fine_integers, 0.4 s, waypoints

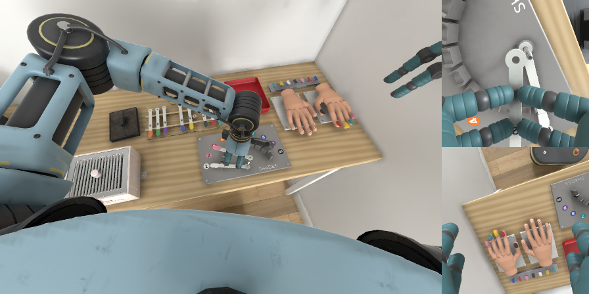R 385 -352 1163, 0 0 -100, 0 100 0, 112, tips 19 -66 131, 19 66 131, -19 66 131, -19 -66 131. L 344 -22 877, 0 0 -100, -98 22 0, 2, tips 19 9 109, 19 -9 109, -19 -9 109, -19 9 109. Base. Head 6 63. Camera 116 5 1375, 45 5 -89, 11 -99 0
38458,-35219,116315,1,-31395,-33,11170,1857,-6585,13116,1857,6570,13121,-1857,6570,13121,-1857,-6569,13122,34445,-2151,87732,-19650,24495,24,231,1856,929,10884,1857,-922,10886,-1857,-910,10902,-1857,934,10900,0,0,0,1067,10980

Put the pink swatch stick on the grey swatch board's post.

38461,-35214,116316,2,-31395,-27,11170,1857,-6583,13117,1857,6567,13123,-1857,6567,13123,-1857,-6567,13122,33869,-1937,87760,-19545,24582,47,0,1856,751,10752,1857,-610,10657,-1857,-563,10689,-1857,535,10602,-3,-3,-2,1064,10979
